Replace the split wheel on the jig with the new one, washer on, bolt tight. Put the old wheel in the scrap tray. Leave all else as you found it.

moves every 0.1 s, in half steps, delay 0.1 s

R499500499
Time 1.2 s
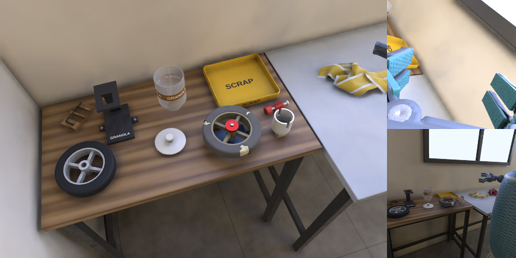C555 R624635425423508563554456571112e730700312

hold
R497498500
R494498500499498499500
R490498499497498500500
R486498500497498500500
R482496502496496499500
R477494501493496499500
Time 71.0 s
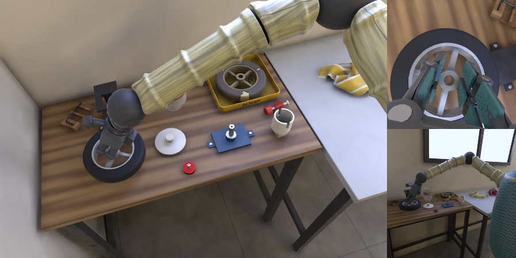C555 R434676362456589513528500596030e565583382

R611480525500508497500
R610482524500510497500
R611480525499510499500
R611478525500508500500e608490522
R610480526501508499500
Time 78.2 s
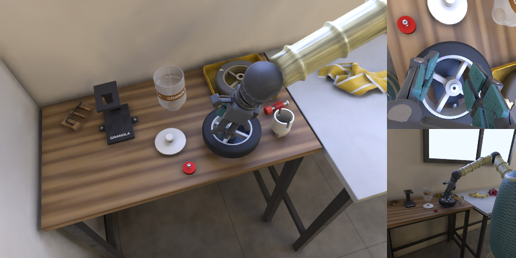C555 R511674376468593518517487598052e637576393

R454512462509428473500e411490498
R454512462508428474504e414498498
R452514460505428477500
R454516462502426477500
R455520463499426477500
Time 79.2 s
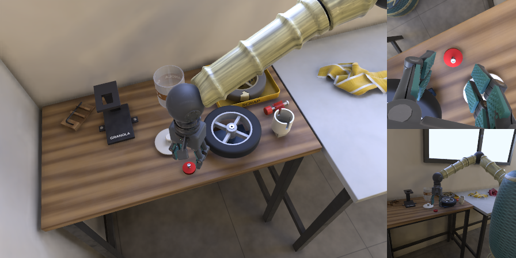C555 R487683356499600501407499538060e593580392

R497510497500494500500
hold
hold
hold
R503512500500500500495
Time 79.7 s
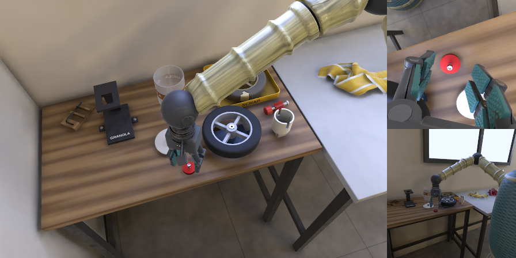C555 R486686355500600500405500530060e590583393

R503526500500500500492
R503538500
R503540500
R501532499
R500520500
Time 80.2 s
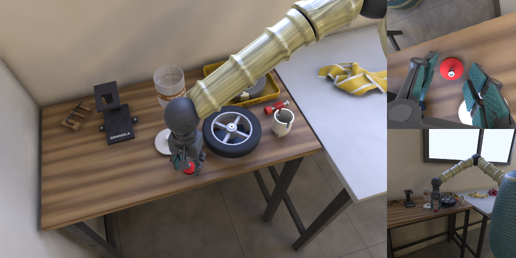C555 R487694355500600500405500530052e588586394

R500510500
hold
hold
R499498499500500500460
R499500499500500500460
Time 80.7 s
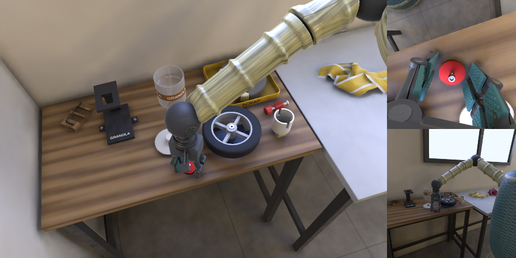C555 R487697355500600500405500530052e587587394

R500500500500500500460
R500500500500500500490
R500500500500500500490
R500500500500500500490
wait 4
R501486499
R501468499500498500500
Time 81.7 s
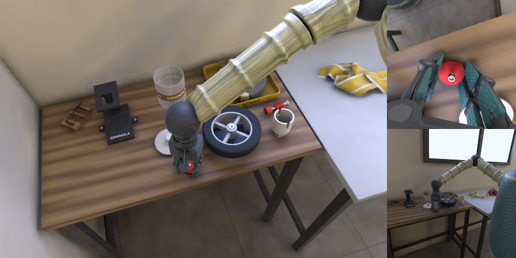C555 R487697355500600500405500530036e587587394

R507438507500488500500
R517420516500472500500
R532420530500450500500
R545436540500432500500
R549454544500424500500
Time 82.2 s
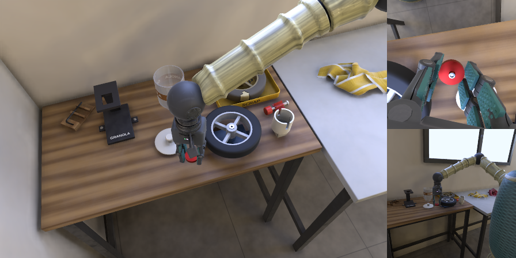C555 R491680359500600500400500509036e598582395

R549468544500422500500
R548480545501420499500
R548484545501420499500
R548488545501422499500
R549492544501424501500
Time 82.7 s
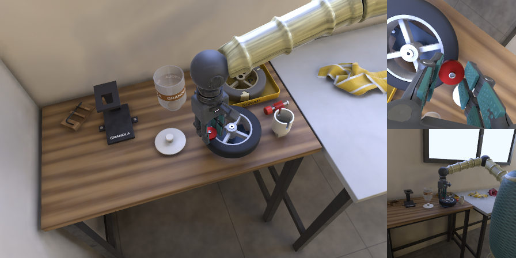C555 R504672371500600500421500439036e618588399

R544496538501430501500
R536500531500440500500
R523506522501460499500
R513510512501478499500
R504508504
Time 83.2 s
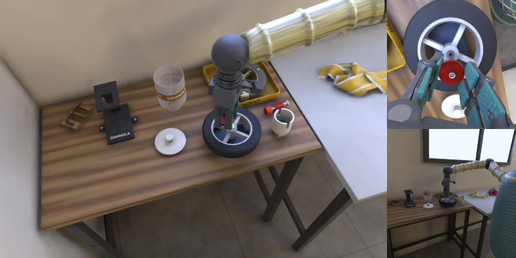C555 R515671381500600500467500406036e631594401

R500502500500498500500
hold
hold
hold
R508500497
R518502495
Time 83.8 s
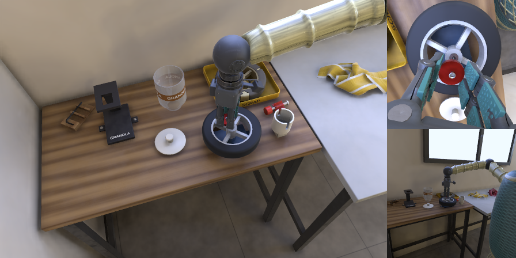C555 R516672382500600500471500404036e632595401

R521506495
R514508497
R506510497
R501512499
R500512500
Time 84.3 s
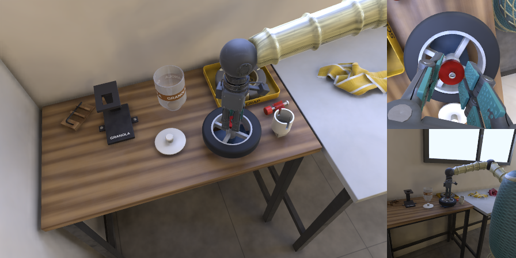C555 R520675381500600500471500404036e636596401

R499512499
R499508499
hold
hold
R500504497
R500508497
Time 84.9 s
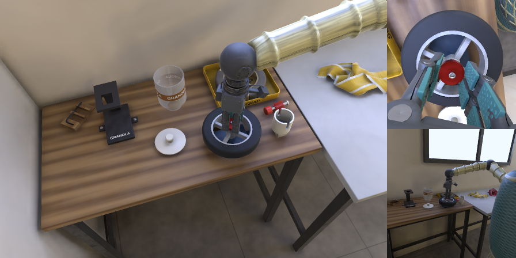C555 R519677381500600500471500404036e635597402

R499508499
R499508499
hold
hold
R500502497
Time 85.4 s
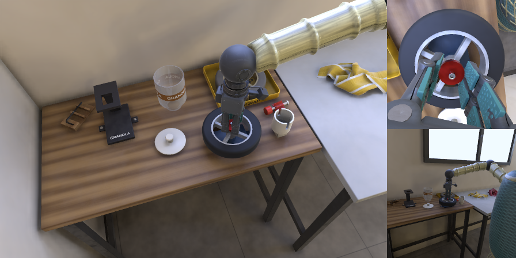C555 R519679381500600500471500404036e635597402

R500498497
hold
hold
R500500500
R500502500
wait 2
R500500500500500500511
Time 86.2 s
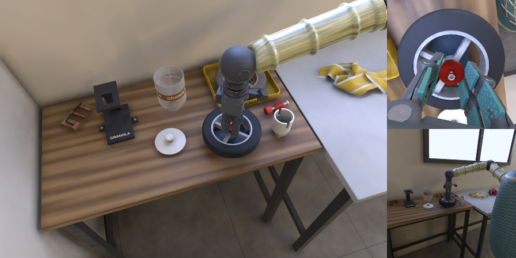C555 R519679380500600500471500404036e635597402

hold
hold
hold
R499494499
R496486499
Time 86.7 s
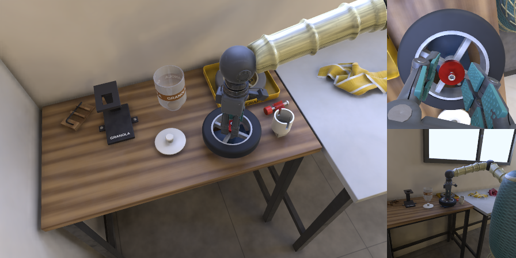C555 R519679380500600500471500404047e635597402

R492486500
R484492502
R483498503
hold
hold
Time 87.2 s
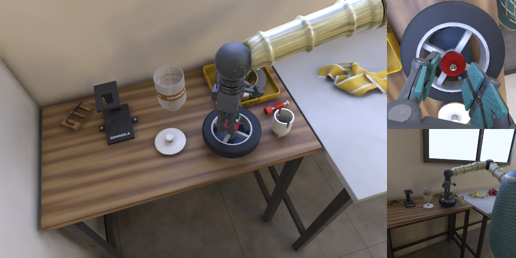C555 R516677381500600500471500404047e632596402

R501500499500500500460
R500500500500500500460
R500500500500500500460
R499498499500500500471
R500498497
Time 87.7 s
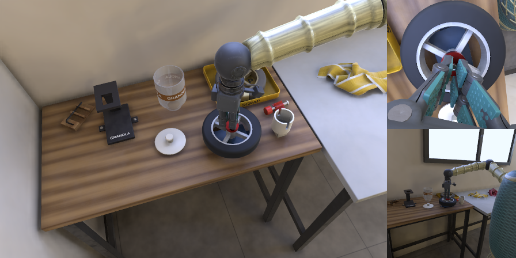C555 R517677381500600500471500404008e632596402

hold
hold
hold
R501498501500526500500
R503498503500554500500
R504498504500580500500e506494497
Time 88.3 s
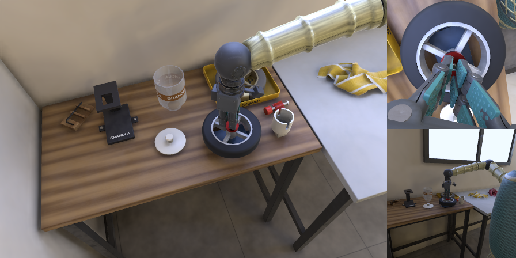C555 R517677381500600500464500407008e632596402

R507498507499598499500
R509498505499604499500
R510498504500606497500
R511498502500604497500
R511498500500602497500e507488496
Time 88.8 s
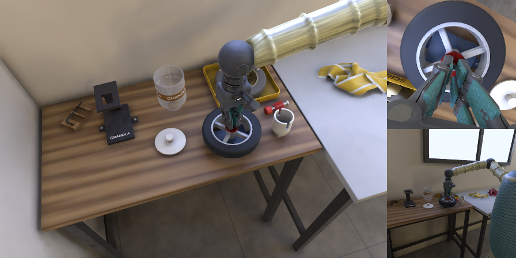C555 R518677383500600500405500469008e634592400

R513498498499600499500
R511498497499600499500
R511498494500602497500
R510498493500600497500
R508498491499600499500
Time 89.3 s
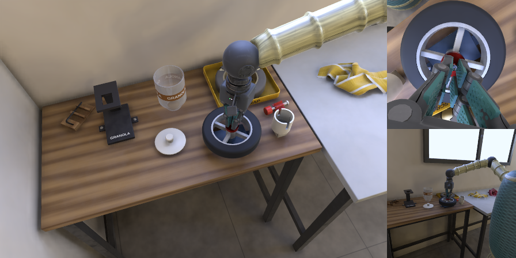C555 R521677383500600500420499561008e636588399

R507498490499602499500
R507498490497602497500e497480492
R504498490497600497500e496482493
R502498489499600499500e490476490
R500498489500600497500e488472489
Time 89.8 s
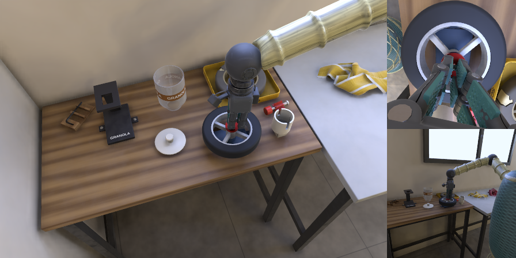C555 R522677380500600500504500600008e635582396

R498496490500600497500
R497496492499602499500
R494498492499602499500
R494498495499602499500
R493498496499604499500
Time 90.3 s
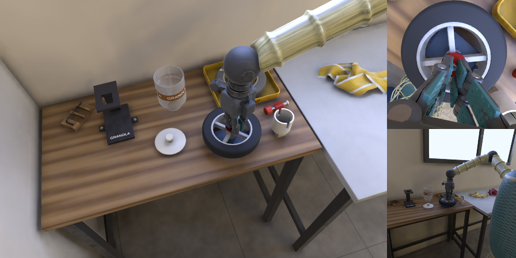C555 R521677378500600500584500554008e631574393

R491498497500606497500
R492498500500606497500e474462478
R493498502500600497500
R494496503500584500500
R496496502500560500510
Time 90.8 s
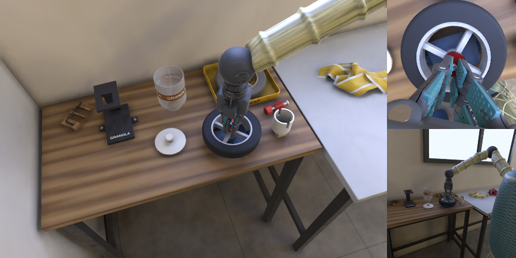C555 R518677378500600500592500461008e624564387

R499496501501532499500
hold
hold
hold
hold
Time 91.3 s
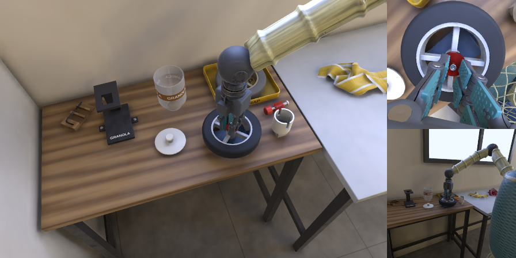C555 R518677378500600500577500436018e622560385

hold
R501500496500474500500
R504500496500444500500
R507500496500420500500
R510500495500402500500
R510500498501396501500
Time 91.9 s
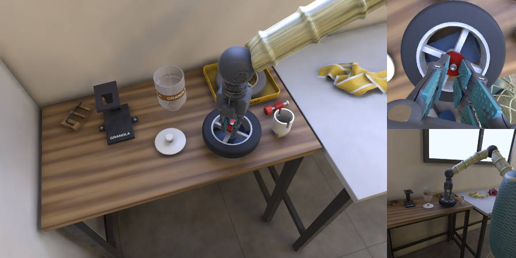C555 R519677378500600500595500469018e625564387

R510500501500396500500
R510500504500396500500
R507500504500396500500
R509500505501398501500
R507500507501398501500
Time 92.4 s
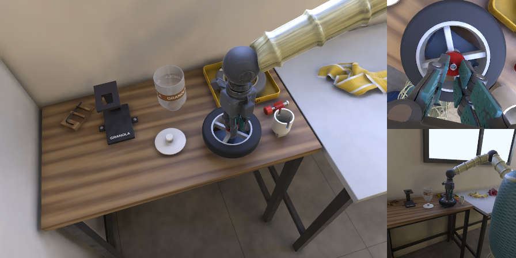C555 R521677378500600500578500562018e631574393

R503498508500398500500e517536516
R502500510500400500500
R500502508500400500500
R499500507500400500500
R497498509500402500500
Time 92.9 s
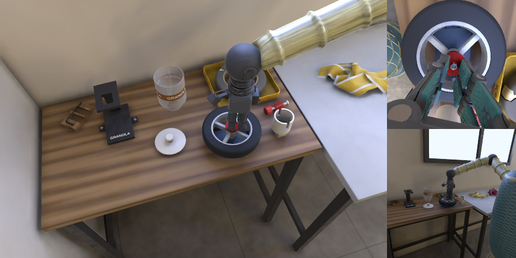C555 R523677381500600500494500600018e635583397

R495498509501402501500
R493500507500398503500
R492500506500396500500
R490500505500398500500
R487500502501398501500
